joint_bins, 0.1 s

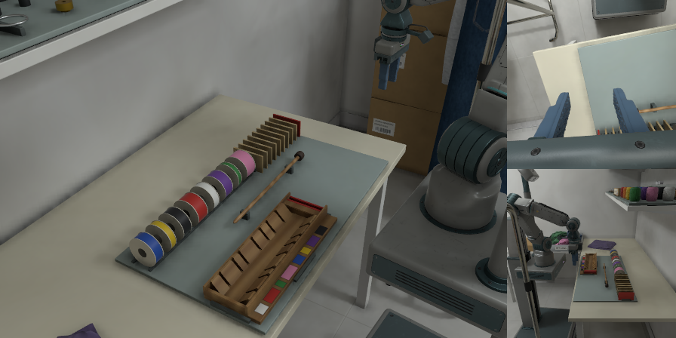R joints -72 -36 -89 119 -39 68 1, 364 -240 283, 0 0 -100, 0 100 0, 49. Torso joints 511. Base. Camera -146 1001 897, 51 -65 -57, -79 -61 -2

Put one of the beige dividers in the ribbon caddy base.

112 128 119 127 126 124 136 41 128 128 128 128
